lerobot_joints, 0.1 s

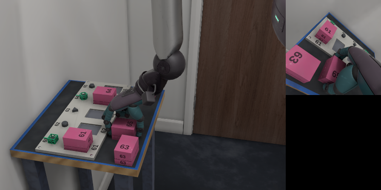R joints 1 79 11 106 14 -44 -16, 484 77 9, 0 0 -100, 100 0 0, 61, tips 15 9 124, 24 84 125, 7 85 126, -10 40 66, -21 39 60. Torso joints 889. Base. Camera 260 761 572, 21 -82 -53, -97 -24 -1
{"j1.pos": 0.7, "j2.pos": 79.4, "j3.pos": 11.1, "j4.pos": 106.2, "j5.pos": 13.7, "j6.pos": -43.8, "j7.pos": -15.8, "grip.pos": 63, "thumb_x.pos": 15.5, "thumb_y.pos": 8.8, "thumb_z.pos": 124.4, "index_x.pos": 23.9, "index_y.pos": 84.5, "index_z.pos": 125.4, "middle_x.pos": 6.6, "middle_y.pos": 84.7, "middle_z.pos": 125.6, "ring_x.pos": -9.8, "ring_y.pos": 40.0, "ring_z.pos": 65.8, "little_x.pos": -21.5, "little_y.pos": 38.7, "little_z.pos": 59.6, "t1.pos": 888.6, "forward.pos": 0.0, "left.pos": 0.0, "turn_left.pos": 0.0}

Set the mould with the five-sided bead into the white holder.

{"j1.pos": 0.7, "j2.pos": 79.5, "j3.pos": 11.1, "j4.pos": 105.9, "j5.pos": 13.7, "j6.pos": -43.6, "j7.pos": -15.8, "grip.pos": 46, "thumb_x.pos": 15.0, "thumb_y.pos": 10.8, "thumb_z.pos": 124.4, "index_x.pos": 23.9, "index_y.pos": 79.5, "index_z.pos": 125.4, "middle_x.pos": 6.6, "middle_y.pos": 79.7, "middle_z.pos": 125.6, "ring_x.pos": -9.8, "ring_y.pos": 39.9, "ring_z.pos": 65.8, "little_x.pos": -21.3, "little_y.pos": 38.7, "little_z.pos": 59.6, "t1.pos": 888.5, "forward.pos": 0.0, "left.pos": 0.0, "turn_left.pos": 0.0}
